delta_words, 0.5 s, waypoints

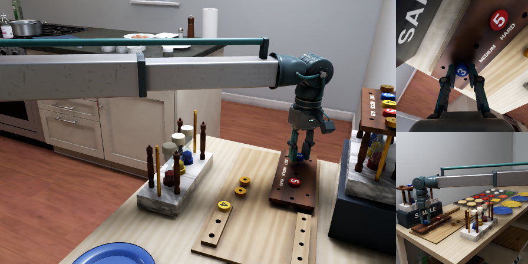R 276 427 765, 0 100 0, -96 0 -29, 26. Base. Camera 488, 1 43 90, 100 -1 0

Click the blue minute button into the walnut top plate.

R left 1 down 10 tipaway 0 close 11
